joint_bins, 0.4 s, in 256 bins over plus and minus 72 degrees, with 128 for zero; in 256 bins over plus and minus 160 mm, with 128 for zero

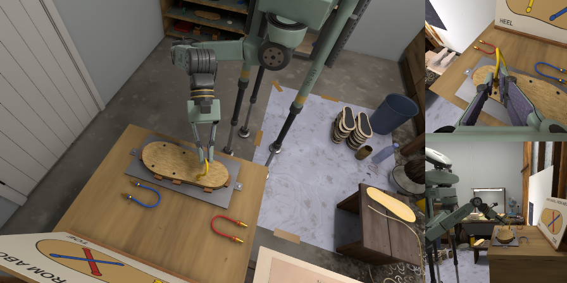R joints 82 71 -67 137 -98 70 12, 674 9 922, 60 49 -63, 63 -77 0, 10. Torso joints 586. Camera 935 167 1438, -50 -27 -82, -54 84 5

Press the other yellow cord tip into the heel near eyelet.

129 127 127 129 127 127 127 0 128
